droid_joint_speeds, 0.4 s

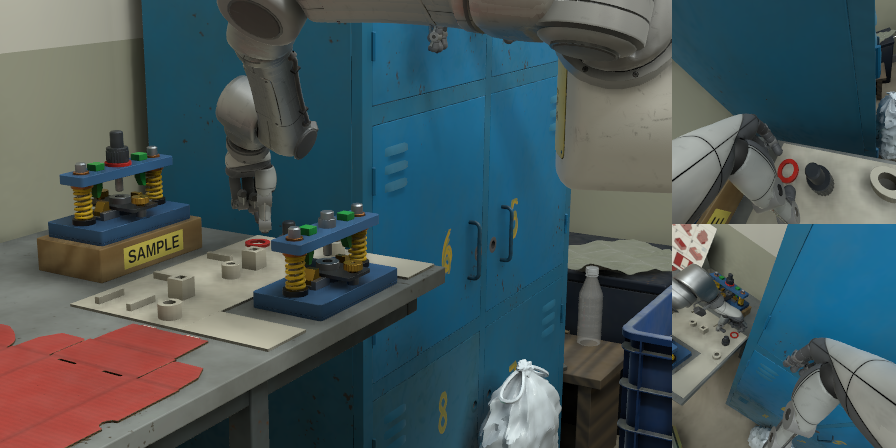R joints -30 74 70 131 -89 103 -140, 287 -456 312, -10 12 -99, 94 -31 -14, 104, tips 9 -10 133, 25 112 135, 7 113 135, -11 113 131. L joints 99 0 -115 73 77 -14 51, 587 -301 34, -7 -5 -100, -45 90 -1, 30, tips 14 -19 122, 16 -83 124, 7 -48 80, -11 -44 71. Torso joints 705. Camera 89 1317 466, 22 -94 -25, -97 -23 -1

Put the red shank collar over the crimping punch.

[-0.01, -0.02, -0.01, 0.02, -0.02, -0.01, -0.01, 0.00, 0.000, 0.000, 0.000, 0.000, 0.000, 0.000, 0.000, 0.000, 0.000, 0.000, 0.000, 0.000, -0.19, -0.11, 0.13, -0.23, 0.01, -0.17, -0.12, 0.71, 0.000, 0.000, 0.000, 0.000, 0.000, 0.000, 0.000, 0.000, 0.000, 0.000, 0.000, 0.000, 0.010]
